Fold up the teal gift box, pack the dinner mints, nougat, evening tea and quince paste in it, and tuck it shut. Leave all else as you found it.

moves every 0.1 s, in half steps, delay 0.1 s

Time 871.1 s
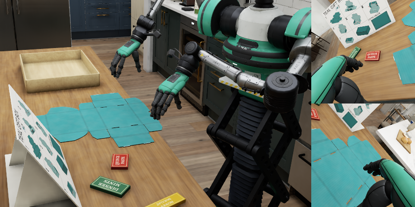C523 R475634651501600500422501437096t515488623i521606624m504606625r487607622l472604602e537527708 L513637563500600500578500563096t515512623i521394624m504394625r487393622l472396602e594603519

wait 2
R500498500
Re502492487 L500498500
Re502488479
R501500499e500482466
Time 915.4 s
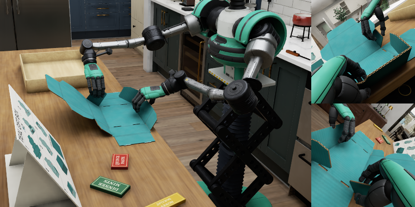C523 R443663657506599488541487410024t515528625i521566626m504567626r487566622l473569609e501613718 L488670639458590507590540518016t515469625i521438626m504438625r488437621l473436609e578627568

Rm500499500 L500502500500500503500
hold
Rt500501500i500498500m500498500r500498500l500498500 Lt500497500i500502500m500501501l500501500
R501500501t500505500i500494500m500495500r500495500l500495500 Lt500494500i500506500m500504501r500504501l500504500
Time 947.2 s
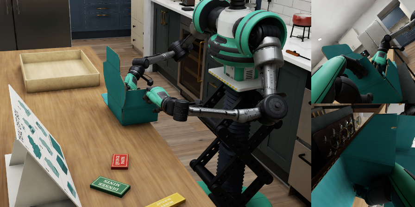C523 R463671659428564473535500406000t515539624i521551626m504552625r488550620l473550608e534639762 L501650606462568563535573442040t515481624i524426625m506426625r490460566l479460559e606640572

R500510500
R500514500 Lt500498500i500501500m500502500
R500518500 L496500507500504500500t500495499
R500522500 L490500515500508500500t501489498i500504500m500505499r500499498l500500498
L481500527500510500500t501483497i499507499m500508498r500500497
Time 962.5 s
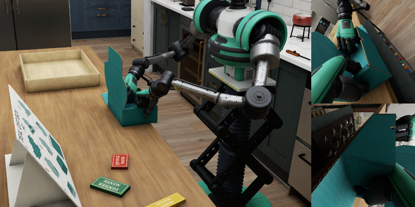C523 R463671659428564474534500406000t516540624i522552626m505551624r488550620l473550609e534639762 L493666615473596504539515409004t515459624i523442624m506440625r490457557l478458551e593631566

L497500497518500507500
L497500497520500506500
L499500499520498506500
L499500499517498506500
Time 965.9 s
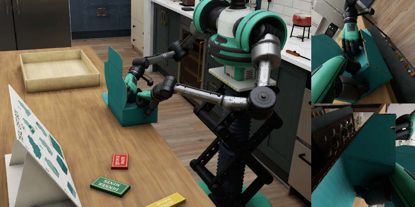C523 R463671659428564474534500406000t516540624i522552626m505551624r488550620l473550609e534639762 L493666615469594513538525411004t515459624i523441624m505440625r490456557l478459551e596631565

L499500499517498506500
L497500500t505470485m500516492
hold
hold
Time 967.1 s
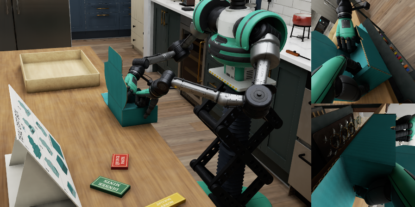C523 R463671659428564474534500406000t516540624i522552626m505551624r488550620l473550609e534639762 L493666615477597495540504409005t515460624i523441624m506440625r490457555l478458550e588629565

L496506501485500493500t501491497m500503499
Lt501491497i500502499
L499506499
hold
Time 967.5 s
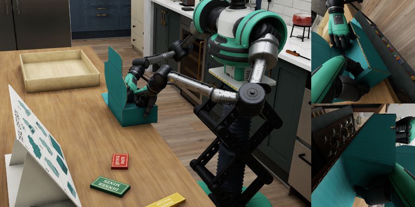C523 R463671659428564474534500406000t516540624i522552626m505551624r488550620l473550609e534639762 L493666615481597486540495409005t515461624i523441624m506440625r490457556l478458551e585628566

Lt501488496i499504499m500504499r499500501l500501501
Lt503478490i499509497m500509496
L499508499501500499500t504468484i498513495m499514494
L499506499506500500500m499514493
L499506499510500504500i498513495
L499504499514500506500
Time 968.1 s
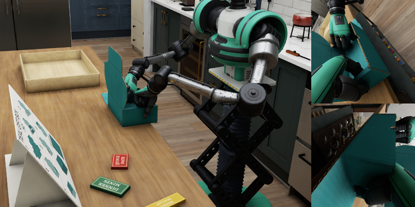C523 R463671659428564474534500406000t516540624i522552626m505551624r488550620l473550609e534639762 L493666615480597489540498408003t515459624i523441624m506441624r490457556l478459551e586628565

L500504497517500506500r500500499
L499504496517500506500
L500502497518500507500
L500502497518500507500
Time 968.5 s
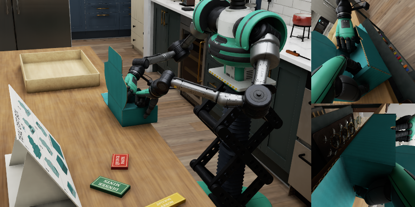C523 R463671659428564474534500406000t516540624i522552626m505551624r488550620l473550609e534639762 L493666615474596503539513409004t515460624i523442624m506440625r490457557l478459551e592629565

L499502496518500507500
L497502497520498506500
L497500497520498506500
L499500499518500507500
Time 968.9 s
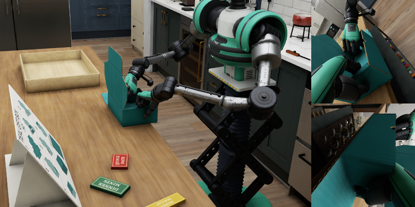C523 R463671659428564474534500406000t516540624i522552626m505551624r488550620l473550609e534639762 L494666615469594515538527412004t515459624i523441624m506440625r490457557l478459552e596631565

L499500499517500506500
L497500500
Lt505471485i498515493m499517491l500499499
hold
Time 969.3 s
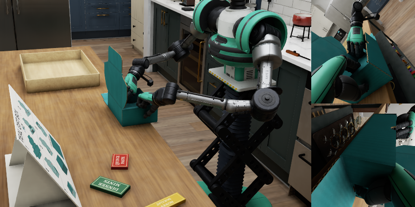C523 R463671659428564473534500406000t516540624i522552626m505551624r488550620l473550609e534639762 L494665614466592521538534414004t515458623i524441624m507439626r490457556l478458551e598632566

hold
L497504503494500497500
L496508504486500494500
L496512507480500491500
L496518507476500490500
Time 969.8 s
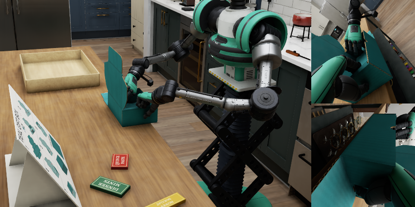C523 R463671659428564474534500406000t516540624i522552626m505551624r488550620l473550609e534639762 L493666614469594513539525411003t515458623i525440624m507439626r490458554l478458550e595631565

L496524507473502487500
L497530508475502486500t504470484i496513495m498516492
L497536508475502486500
L499540507478502486500
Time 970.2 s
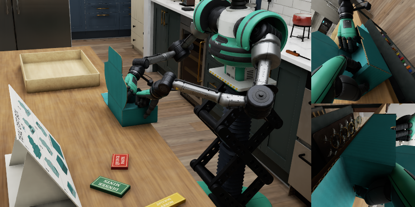C523 R463671659427564474534501406000t516540624i522552626m505551624r488550620l473550609e534639762 L493666614474597498540509409003t516457623i523439624m506438625r491459551l477458550e590629565

L497540506483502489500
hold
hold
L499542504499502493500t503473486i499512496m500515493
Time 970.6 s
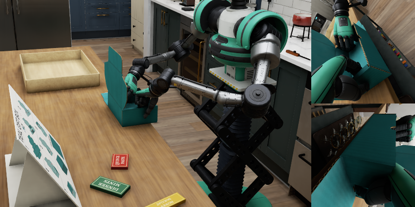C523 R463671659427564474534501406000t516540624i522552626m505551624r488550620l473550609e534639762 L493666614475597494540504409003t516458623i523440624m505439625r490459550l477458550e589629565

L500542503503502494500t502480491i499509497m500512495
L499542501507500496500t501484493i499506498m500509496r499498505
L499544501509500494500t501487495i499504499m500507497
Lt500489495i500503499m500506497
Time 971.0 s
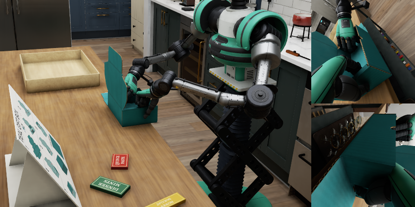C523 R463671659427564474534501406000t516540624i522552626m505551624r488550620l473550609e534639762 L493666614471596501540512409005t516459624i523440624m506439625r490458552l477458550e592630565

L499542501499502490500t500490497i500502500m500505498
Lt500491497
Lt500492497i500501499m500504498
Lt501489496i499503499m500505498r500499505l501501501
R500518500 L499538501t502480491i499508497m499510495l501501502
R501514501 L499532501t504470485i498513496m499515493l501501501
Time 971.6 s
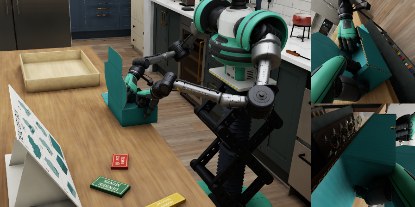C523 R463671659427564474534501406000t516540624i522552626m505551624r488550620l473550609e534639762 L493666614471596501539513409005t516459624i523440624m507439625r490458552l478458551e592630565

R504512501499500501500 L497522503i498513495m499516492
R508510503499502501500 L497512503t504471485r499498504
R511508503 L499506504497502491500l500499499
R511508503497502503500t503532484i497480491m500494497 L501502504499504493500
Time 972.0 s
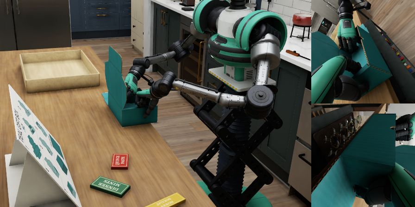C523 R463671660427564475533500406000t516540624i522552626m505551624r488550620l473550609e536640763 L493665615473596501539512409004t516458623i523440624m507439625r490457554l478459551e592629564

R511508503 L503502503500506494500
R510508502500500503500 L503502500499504496500
R507508501500500503500t504530484i498478490m500493496 L503502500
Lt503473487i498511496m498514494
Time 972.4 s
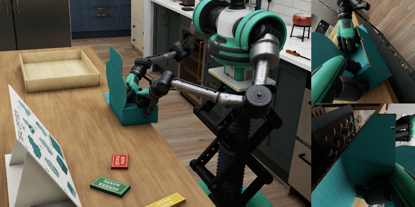C523 R464671660427564476532501405000t516541624i521553626m505552624r488550621l473550609e537640763 L494666615474597501537511408004t516458623i523440624m507439625r490457556l477458551e591629564

Lt503472485i498512495m498514493
Lt502479490i499508497m499511495r500500499
Lt502477489i499510496m500513494
Lt503473487i498512496m500514494
L499502501t501486494i499506498m499507497r500500501
L497502503t500499500i499500500m499500500r500500501
R504508499 L497502503t500501500i500499500m499499500
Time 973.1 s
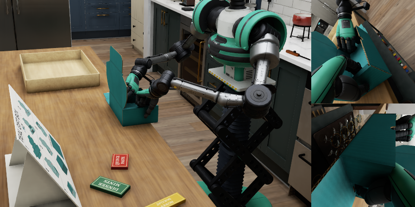C523 R464671660427564476531500405000t516540624i522553626m504552624r488550621l473550609e537640763 L494666615475597501537510408005t516459624i523440625m506439625r490457556l478458551e591629565

L497502503t500501500i500498500m500498500
L497492503500500497500t500501499i500497500m500498500
L497472500499500493500t500501499i500497500m500497500r500500499
L497450500496500487500t500511499i500491500m500492499r500501502l501502503
